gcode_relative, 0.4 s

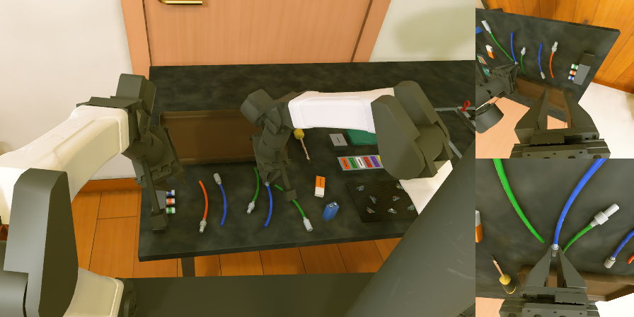R 435 -5 18, 30 3 -95, -14 99 -1, 12. L 313 210 148, 43 -26 -86, -21 90 -38, 29. Camera -144 144 701, 69 -8 -72, -5 -100 6

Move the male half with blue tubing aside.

T1 G91 G1 X2.2 Y1.3 Z-2.7 A0.5 B-0.7 C0.0 S7.4
